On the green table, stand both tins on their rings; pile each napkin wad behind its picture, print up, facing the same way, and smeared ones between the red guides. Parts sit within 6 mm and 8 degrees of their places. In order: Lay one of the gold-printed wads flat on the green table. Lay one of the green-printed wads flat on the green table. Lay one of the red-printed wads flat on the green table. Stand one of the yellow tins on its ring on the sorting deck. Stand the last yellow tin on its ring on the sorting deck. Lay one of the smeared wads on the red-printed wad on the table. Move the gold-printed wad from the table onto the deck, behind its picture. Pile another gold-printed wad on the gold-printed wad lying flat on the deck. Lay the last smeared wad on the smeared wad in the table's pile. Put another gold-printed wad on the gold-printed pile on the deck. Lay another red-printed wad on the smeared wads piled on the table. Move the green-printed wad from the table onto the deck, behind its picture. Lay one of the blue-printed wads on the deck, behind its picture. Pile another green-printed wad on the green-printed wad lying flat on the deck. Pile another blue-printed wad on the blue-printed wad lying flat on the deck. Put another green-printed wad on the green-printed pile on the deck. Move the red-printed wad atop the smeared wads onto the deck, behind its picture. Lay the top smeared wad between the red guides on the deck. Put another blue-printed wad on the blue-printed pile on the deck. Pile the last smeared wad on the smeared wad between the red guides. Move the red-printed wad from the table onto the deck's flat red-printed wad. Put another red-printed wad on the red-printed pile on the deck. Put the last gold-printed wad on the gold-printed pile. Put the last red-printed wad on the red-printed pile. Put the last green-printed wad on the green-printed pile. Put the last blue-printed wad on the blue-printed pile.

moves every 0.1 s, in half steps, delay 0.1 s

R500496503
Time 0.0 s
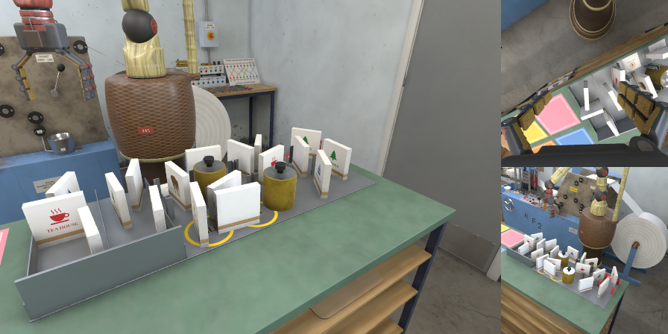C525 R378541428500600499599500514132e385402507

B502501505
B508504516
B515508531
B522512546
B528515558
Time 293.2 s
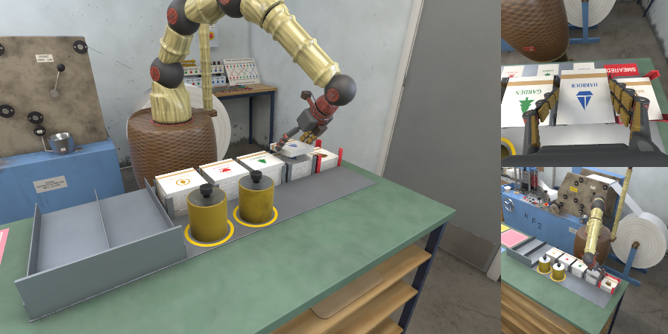C525 R538589475466577554584499554103e488477486

R498516501
R498506501
R496500501
hold
hold
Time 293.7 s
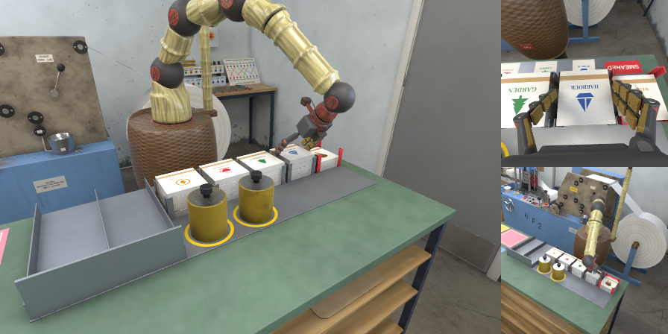C525 R538593475466577554584499554118e489480485

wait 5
R496494501
hold
hold
hold
R498490501497500497500
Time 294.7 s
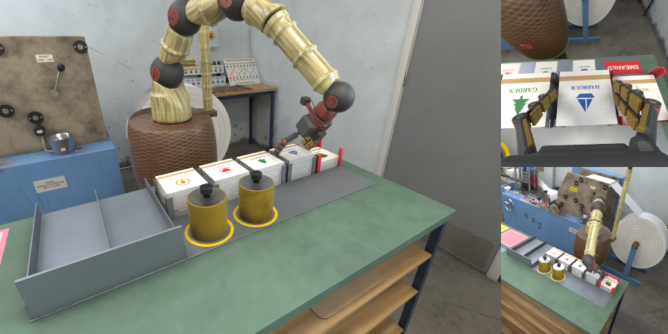C525 R538593475466577554584499554118e489479486

R498474501492500493500
R497438500479500486500
R497404500464500478514
R499372498452500469500
R499356498445500464500
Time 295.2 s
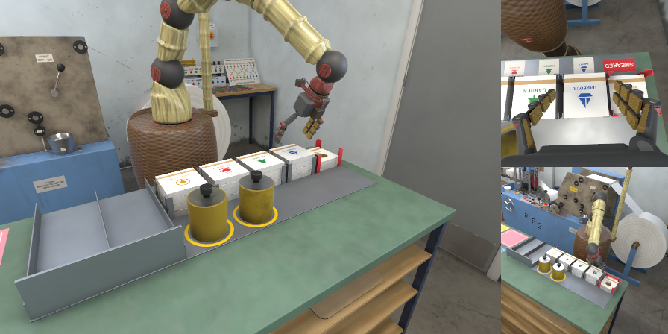C525 R538582475474587542584499554118e479465494

R499364496448500468500
R499388496457500473500
R503430495473500483500
R502464496487498493500
R500488497
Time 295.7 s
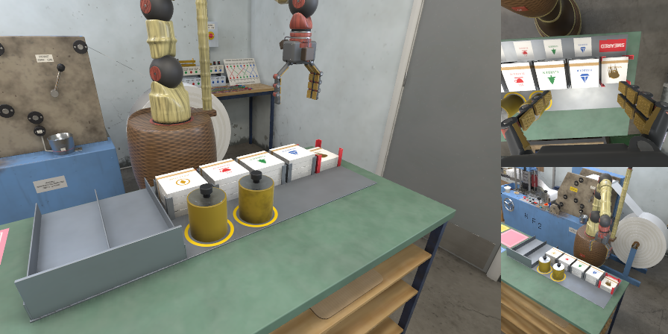C525 R538550474501600501584499554132e452442516

hold
R495494504500500500500
hold
R494496502
hold
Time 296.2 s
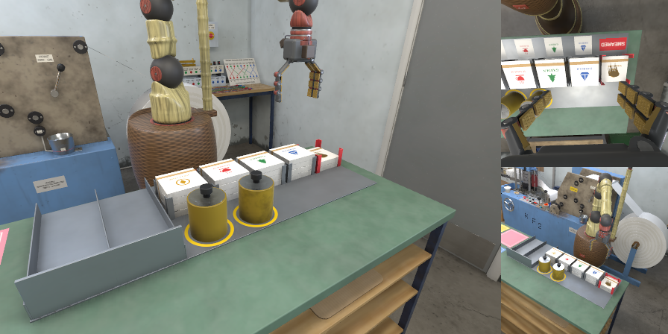C525 R538549474501600500584499554132e450441517

hold
hold
hold
hold
hold
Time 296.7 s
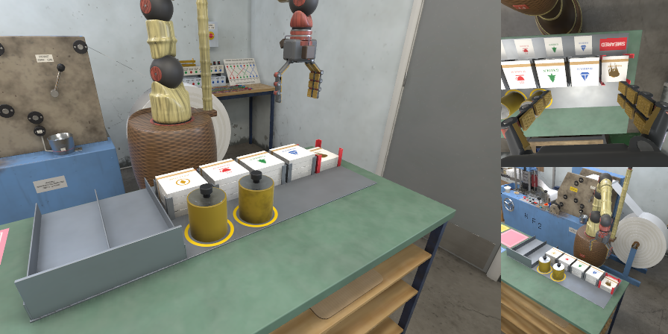C525 R538550474501600500584499554132e450441517

hold
hold
hold
hold
hold
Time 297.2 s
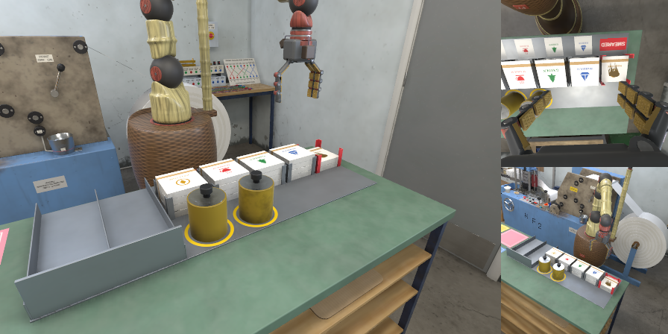C525 R538550474501600500584499554132e450441517

done
